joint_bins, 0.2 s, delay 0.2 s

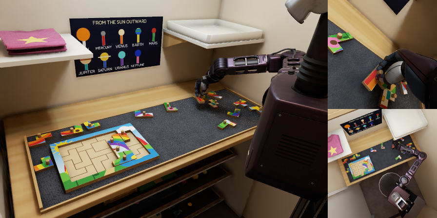R joints 78 96 -92 110 52 -57 66, 403 -489 79, 0 0 -100, 80 -61 0, 7, tips 12 31 104, 20 50 105, 5 49 104, -8 35 52, -18 34 47. Torso joints 629. Base. Camera 132 523 572, 36 -79 -49, -89 -45 7

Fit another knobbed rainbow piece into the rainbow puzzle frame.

128 118 130 130 127 116 137 9 128 128 128 128 128 128 128 128 128 128 128 128 128 128 128 128 128 128 128
